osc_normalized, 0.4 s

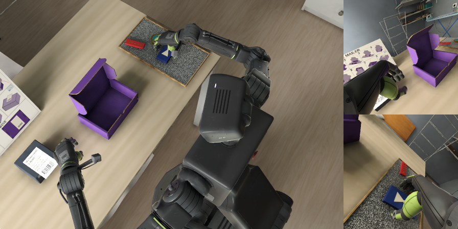R 484 -367 818, 1 0 -100, 100 6 1, 71, tips 15 4 124, 21 89 125, 4 90 126, -13 90 122, -27 90 109. L 469 239 952, 11 -40 -91, -92 31 -25, 21, tips 15 -29 124, 22 -65 125, 4 -65 125, -13 -65 122, -27 -68 109. Base. Camera -39 487 2306, 20 -37 -91, -84 -55 4

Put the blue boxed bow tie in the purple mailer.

[0.006, -0.002, -0.074, 0.000, 0.000, 0.000, -0.47, 0.000, 0.000, 0.000, 0.000, 0.000, 0.000, 0.000, 0.000, 0.000, 0.000, 0.000, 0.000, 0.000, 0.000, 0.000, 0.000, 0.000, 0.000, 0.000, 0.000, 0.000, 0.55, 0.000, 0.000, 0.000, 0.000, 0.000, 0.000, 0.000, 0.000, 0.000, 0.000, 0.000, 0.000, 0.000, 0.000, 0.000, 0.000, 0.000, 0.000]
